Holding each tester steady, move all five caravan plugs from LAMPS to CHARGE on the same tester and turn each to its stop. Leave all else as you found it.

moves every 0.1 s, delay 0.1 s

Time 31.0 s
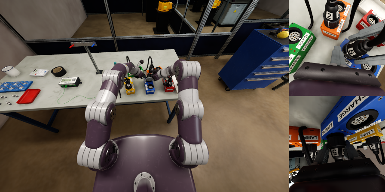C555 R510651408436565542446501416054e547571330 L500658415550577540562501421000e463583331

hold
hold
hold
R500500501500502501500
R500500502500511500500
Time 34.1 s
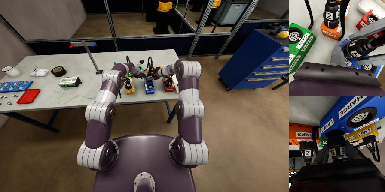C555 R510648408434564539450500413054e547571331 L500658415550577540562501421000e463583331

R500489498500495500500
R501489495
R502491488
R503494478
R504496472
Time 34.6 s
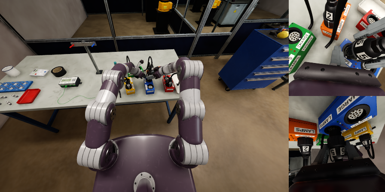C555 R510644404432564535454501411054e548566327 L500658415550577540562501421000e463583331

R504499469
R503502471
R502504477
R501506485
R501505492
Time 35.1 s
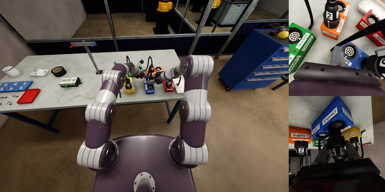C555 R512644390432564536454501411054e549558321 L500658416550577540562501421000e463583331

R501504496
R500502499
hold
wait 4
R500501501
hold
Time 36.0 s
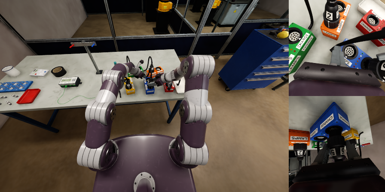C555 R512646388432564535454500411054e549559322 L500658416550577540562501421000e463583331

hold
hold
R500501500
R500503500500501501500
R501504500
R501505501500501500500
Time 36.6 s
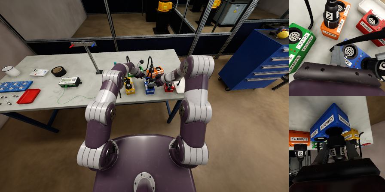C555 R512647388432564536454500411054e549559322 L500658416550577540562501421000e463583331

R500505501
R499505500
R499505500
R500506500
R500506500
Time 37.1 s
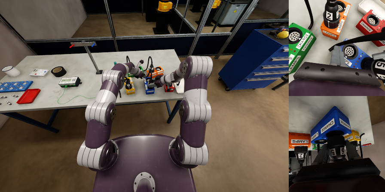C555 R512650388432564536453501412054e549560323 L500658416550577540562501421000e463583331

R500505500
R500505500
hold
hold
R500504501499508500500
R500503501500517500500
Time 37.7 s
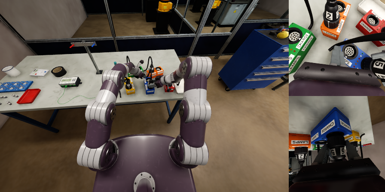C555 R513650388432564537453500412054e550561324 L500658416550577540562501421000e463583332

R500502502500523500500
R500503502499526499500
R500503502499527499500
R500503502498527499500
R500503501498527499500
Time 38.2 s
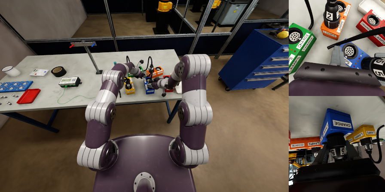C555 R513651389456562565417500444054e540555318 L500658416549577540562501421000e463583332

R500503501499527499500
R500503501499527499500
R501503501499527500500
R501503501499527500500
R501502501500527500500
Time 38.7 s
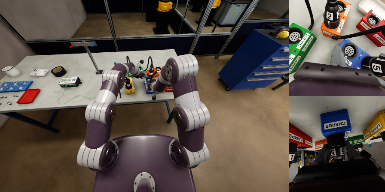C555 R514651389494563577400500492054e527555314 L500658416550577540562501421000e463583331

R501502501500527500500
R502502501501528500500
R502502501501529500500
R503502501502529500500
R504502501502527500500
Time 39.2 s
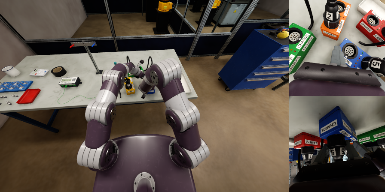C555 R515652389531564570409500541054e515560314 L500658416550577540562501421000e464583331

R504501501501523500500 L499515497
R504501501501515500500
hold
R505501501
R505501501501505499500
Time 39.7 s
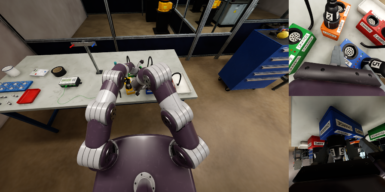C555 R514652389545564562420499560054e511563315 L500658416550577540562501421000e464583331

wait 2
L499506497
L498497496
L495486494
R503501500 L493476493
R500501495500502500500 L493476493
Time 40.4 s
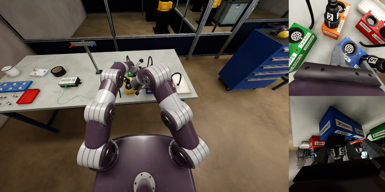C555 R515652388548564560422499563054e511564314 L499654414549578539562500421000e463580329

R499501491500504500500 L495481494
R501501488500508500500 L497489496
R503501487500513500500
R505501487500515500500
R505501488500514500500
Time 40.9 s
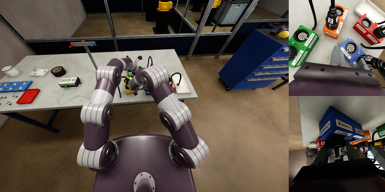C555 R516652383558564551435499576054e508565314 L497648412549578538562500421000e462574326

R505501489500512500500
R504501491500509500500
R503501495500505500500
R502501497500502500500
R501501498
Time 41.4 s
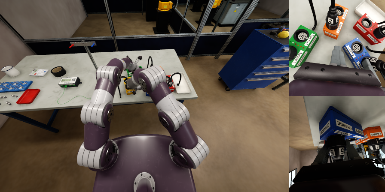C555 R517652380564564543445499584054e507567315 L497648412549578538562500421000e462574326

hold
hold
hold
hold
L501499499
hold
hold
hold
R500499499500500500500
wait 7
R500499499500500500522
hold
hold
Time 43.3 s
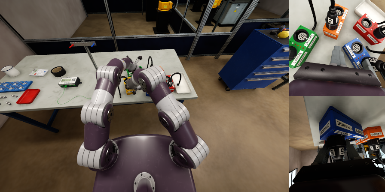C555 R517652379564564543445499584074e507567314 L497648412549578538562500421000e462574326

hold
L500498499499499500500
R499498497 L497495500498495497500
R496495495 L493491501496491493500
R492492493 L489488502494487490500
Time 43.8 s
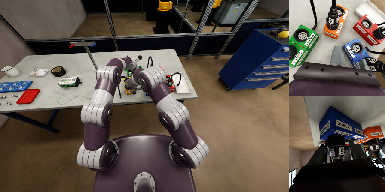C555 R516652379564564543445499584076e507566314 L496647412549578539565496424000e460573326

R491491493 L488486503493484487500
R490490493500499499500 L486484504492480485500
R489489494500498499500 L486483505491478484500
R489490496500497499500 L486484505491478484500
R489491497501495498500 L487485505492478484500
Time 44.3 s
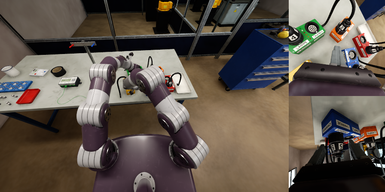C555 R511647376564563544443499582076e505564310 L489639415554570547582467454000e455569324

R488491499501493498500 L488487505492478484500
R487491501500491497500 L489489505491478484500
R487491503500489496500 L490490505491478483500
R488492504500489497500 L491492505493480485500
R493495502500493498500 L495495502496488491500
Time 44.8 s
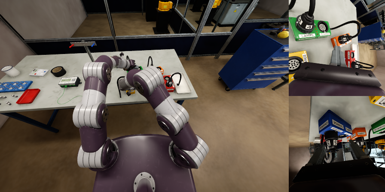C555 R504643377560560553433502574076e503563307 L483634418553563557580440492000e453566322

R498498500 L499498499
hold
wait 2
L501499499
hold
R500499500500499500460 L500498500499498499540
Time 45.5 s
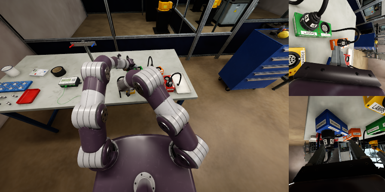C555 R502642377558559557428503569076e503562306 L481633419552561561575434503000e453566322

R495497504500493498460 L497496502496490492540
R490495509500487497460 L493495504494482486540
R489494513500483496464 L491495505492479483540
R490495515500482496500 L491495505492478482533
R492497519500481497500 L492495505492478482500
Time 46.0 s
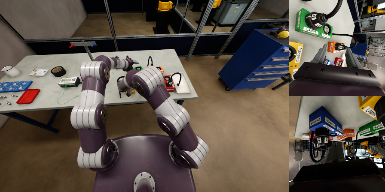C555 R498640382548556567416508554000e504561306 L478631421547557568555421527076e452565321

R494498522499480497500 L492496505492479482500
R495498523499479497500 L492497505493479482500
R495498525499479497500 L491498506493479482500
R495499526499479497500 L491498506493479481500
R495499526499478496500 L491499506493480481500
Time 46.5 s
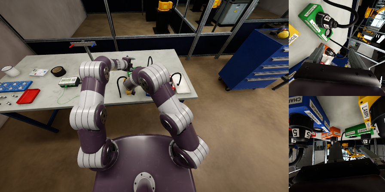C555 R495640395525555580403515520000e510560310 L473630425537552577509416553076e453564320

R494499526499478496500 L490499507493480481500
R493498526499479496500 L489499507493480481500
R492498525499479496500 L489501508493479481500
R492497524498479496500 L489502509494479481500
R492498523498479495500 L490502509494480481500
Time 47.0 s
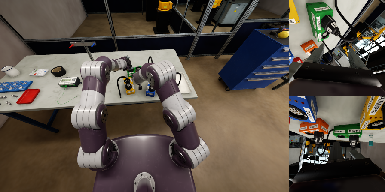C555 R491640410497556583405523481000e517562316 L467630429524551582458429557076e453565322

R492498522499478495500 L491503509494480481500
R493499520499478496500 L493504511494479481500
R495500517499479497500 L496505511494479482500
R498501513499482497500 L499505509495482485500
R500501510499483497500e516533501 L500505506497486488500
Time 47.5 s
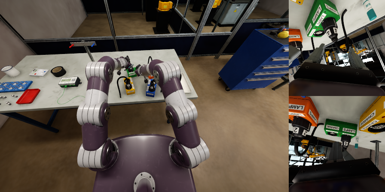C555 R487640420473559576421531448000e523567323 L462634435511555583418457539076e456569326

R499504508499482498500e516539501 L500504504498489491500
R503507506497478496500e520542504 L502508501497487490500
R510507506495473493500 L503507501496484487500
R520518502493470490500 L504513496495482486500
R526521500494471488500 L505513491495482486500
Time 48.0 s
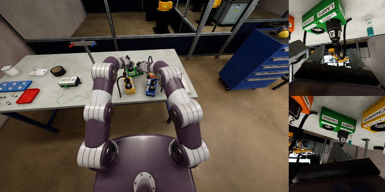C555 R484637426452556568439535429000e530579327 L463637437501559581404479516076e459572328

R522517499497479493500 L505513486496484488500e508499500
R511507498500484498500 L502512482498487490500e506495498
R507503497500489499500 L501508484499491493500e504496497
Le502500499
R501500499 L500501496
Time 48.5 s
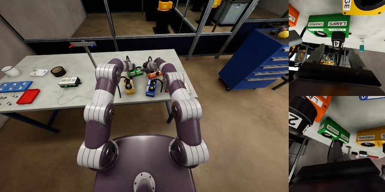C555 R493645426441564548468536412000e536588332 L464643431494563577400497494076e462571326

hold
R500499499
hold
hold
R499498497 L500499497
R499497496
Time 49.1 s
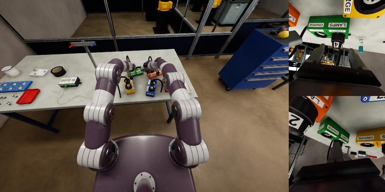C555 R493645426440564548469536412000e536588332 L464644431493563577400498493076e462571326

hold
L499499498
hold
hold
L499505503
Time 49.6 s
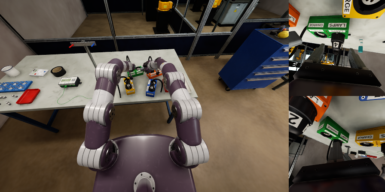C555 R493644426440564548469536412000e536588332 L464644430493563577400498493076e462571326

L498511508499499499500
L497516512499498499500
L497517514499498499500
L498516514
L499513513
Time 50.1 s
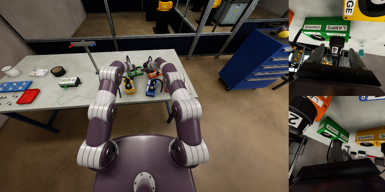C555 R493644426440564548469536412000e536588332 L463651436492565575400499491076e462582332

L499509510
L500505506
L500502502
hold
hold
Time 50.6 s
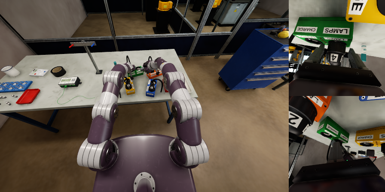C555 R493644426440564548469536412000e536588332 L463655441492565576400499491076e461588334

L500499498500500500460
L500499498500500500460
L500499498500500500460
L500499498500500500490
L500499498500500500490
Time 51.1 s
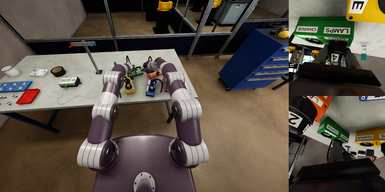C555 R493644426440564548469536412000e536588332 L462655441493565576400499491054e461588334

L500499498500500500490
hold
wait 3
L499499498500503500500
L499499497500506500500
L498499496500509500500
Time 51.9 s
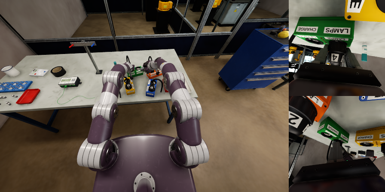C555 R493644426440564548469536412000e536588332 L462655441496565576400499496054e460587334

L498500496500510500500
L497500496500510500500
L497500497500510500500
L497500497500510500500
L497500496500511500500
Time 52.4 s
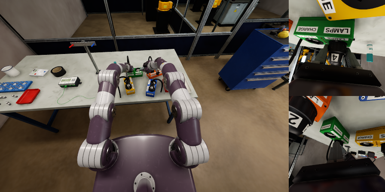C555 R493644426440564548469536412000e536588332 L462655440510565575401499514054e455586334

L497500495500514500500
L498499495501516500500
L498499494501516500500
L498499495501515500500
L499499495500514500500
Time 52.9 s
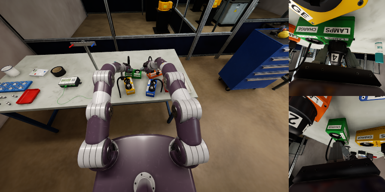C555 R493644426440564548469536412000e536588332 L461655438530565570409499541054e448588335

L499499496500512500500
L500499496501509500500
L500499496501506500500
L500499497500503500500
hold
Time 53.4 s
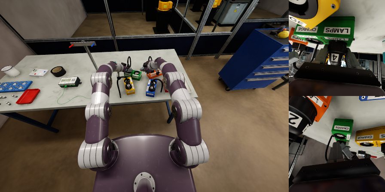C555 R493644426440564548469536412000e536588332 L460655437540565565415499553054e445591335

L500499499
hold
hold
L500499499500500500522
hold
hold
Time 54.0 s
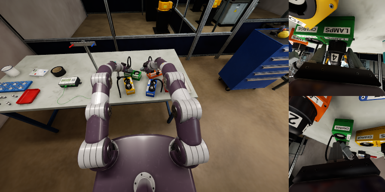C555 R493644426440564548469536412000e537588332 L460655437540565564416499554076e445592335

hold
L499495494
R500498497500499500500 L494489488
R498498495 L490482483
R496498493500497500500 L489479479500499500500
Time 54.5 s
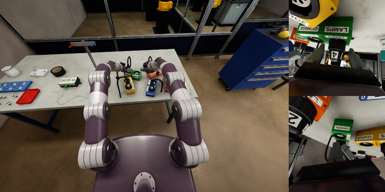C555 R492644425440564547470536412000e536587331 L458652433540565565415499553076e444584333

R494498490500495500500 L491479481500497499500
R491498486500493500500 L497483489500494499500
R491498486500494500500 L501489495499494499500
L502495497
R499500497500499500500 L501498498500499500500
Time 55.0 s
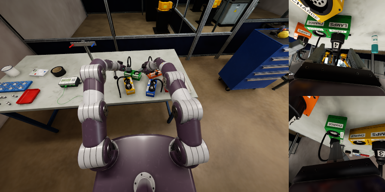C555 R489644420436565542477536409000e536586331 L456644429536564567412500547076e444574329

hold
hold
R501498498
hold
hold
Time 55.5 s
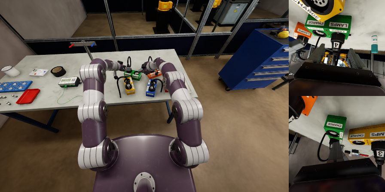C555 R489644420436565541478536409000e536586331 L456644428536564568411500546076e444574328

hold
hold
R502499499 L501499499
hold
R501499499
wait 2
R497506500 L502504503
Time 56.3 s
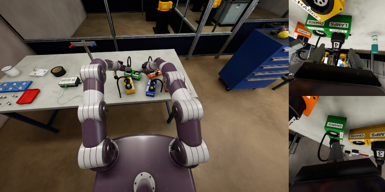C555 R489644420436565541478536409000e536586331 L456644429536564568411500546076e444574328

R493513502 L504510507
R491517503500501501500 L505516509500500501500
R491516503 L505517511500499501500
R493513502 L506515511
R496510501 L507512510
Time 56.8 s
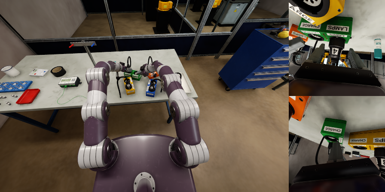C555 R485652422436564542477536409000e533593333 L458652434535565568411500546076e446583333

R498512499 L505508507
R500514498 L503504504
R501510498 L502501502
R501511498
hold
